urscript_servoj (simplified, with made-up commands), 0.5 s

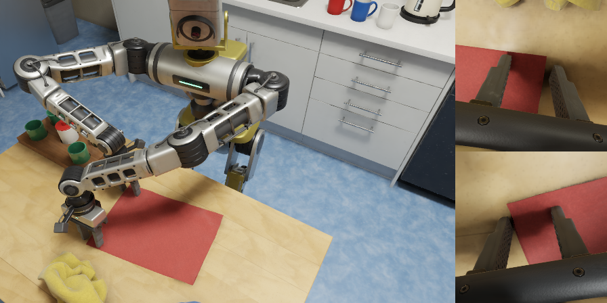R joints 100 39 -118 124 -95 64 -96, 337 -118 814, 0 7 -100, 0 100 7, 44. L joints 87 -20 -108 38 -88 75 -124, 524 -114 817, 17 6 -98, -7 -99 -8, 44. Torso joints 346. Base. Camera 832 422 1691, -64 -27 -72, -40 92 1
right: servoj([1.7449, 0.6727, -2.0575, 2.1578, -1.6558, 1.1161, -1.6732])
right: rq_move(153)
left: servoj([1.5233, -0.3549, -1.8882, 0.6684, -1.5443, 1.3157, -2.1683])
left: rq_move(154)
set_torso([0.346])
set_base([0.000, 0.000, 0.0000])

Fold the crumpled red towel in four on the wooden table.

right: servoj([1.7320, 0.6497, -2.0482, 2.1468, -1.6583, 1.1046, -1.6629])
right: rq_move(188)
left: servoj([1.5300, -0.3214, -1.8905, 0.7154, -1.5476, 1.3096, -2.1543])
left: rq_move(182)
set_base([0.000, 0.000, 0.0001])
